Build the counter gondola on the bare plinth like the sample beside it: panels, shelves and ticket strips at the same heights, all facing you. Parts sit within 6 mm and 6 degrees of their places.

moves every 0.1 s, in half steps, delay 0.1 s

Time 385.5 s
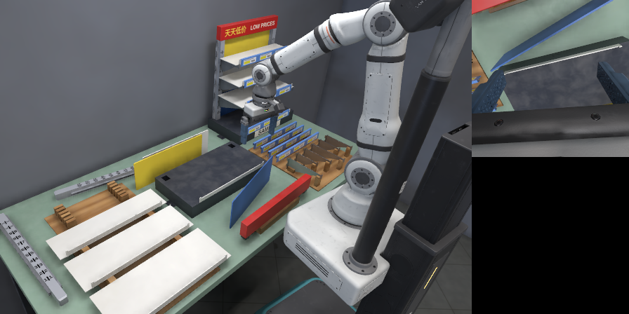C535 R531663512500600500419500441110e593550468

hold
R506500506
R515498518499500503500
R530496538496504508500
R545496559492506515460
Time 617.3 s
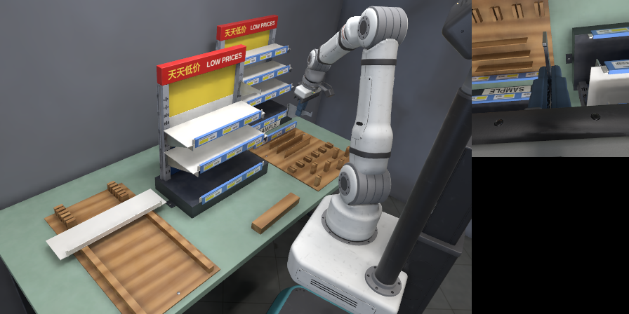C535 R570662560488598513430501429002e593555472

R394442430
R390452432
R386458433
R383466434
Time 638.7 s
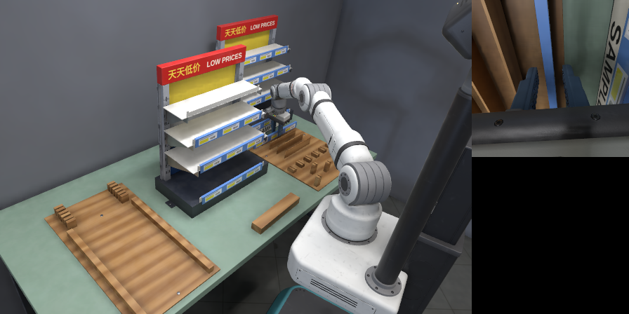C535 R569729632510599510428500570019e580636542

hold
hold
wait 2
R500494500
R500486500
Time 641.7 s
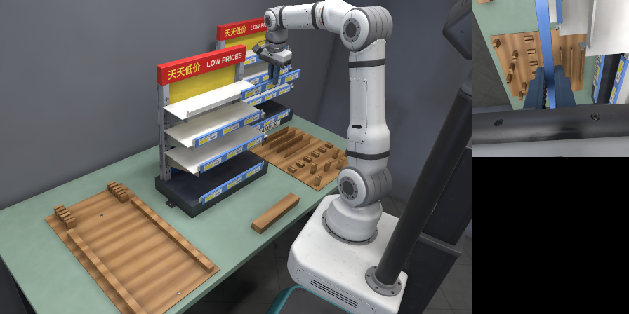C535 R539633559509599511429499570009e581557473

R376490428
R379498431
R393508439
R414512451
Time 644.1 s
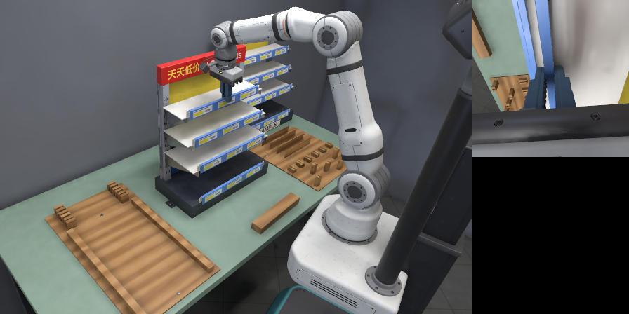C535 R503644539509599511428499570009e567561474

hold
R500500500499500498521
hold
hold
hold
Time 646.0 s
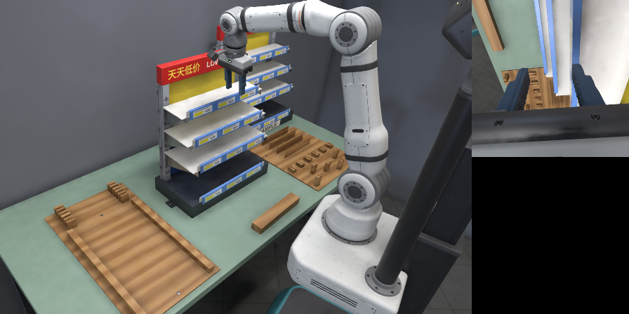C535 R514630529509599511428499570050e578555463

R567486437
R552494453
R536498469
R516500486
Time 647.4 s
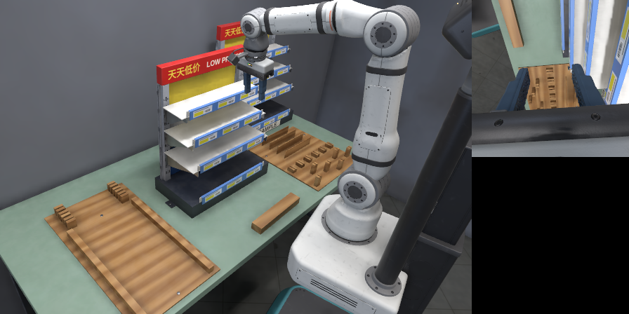C535 R525628519510599511428499570050e590552453

done
